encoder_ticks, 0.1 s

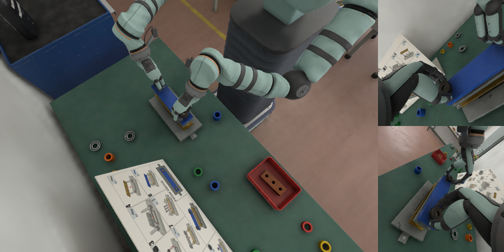R joints 60 22 -36 59 102 -90 -25, 562 -54 961, 0 -4 -100, 12 99 -4, 26, tips 13 15 105, 20 55 105, 6 54 105. L joints 43 14 -26 89 41 -107 75, 564 101 961, 0 0 -100, -100 -10 0, 26, tips 12 -17 105, 20 -56 105, 4 -56 105. Torso joints 327. Base. Camera 695 349 1560, -19 -31 -93, -79 61 -5
2736,2297,1633,2724,3211,1026,1766,26,13,15,105,20,55,105,6,54,105,2535,2207,1755,3059,2515,830,2904,26,12,-17,105,20,-56,105,4,-56,105,327,0,0,2048

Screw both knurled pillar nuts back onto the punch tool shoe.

2748,2280,1629,2703,3205,1033,1763,28,13,16,105,20,57,105,6,55,106,2554,2209,1756,3024,2513,856,2890,28,12,-18,104,20,-59,105,5,-58,106,327,0,0,2048
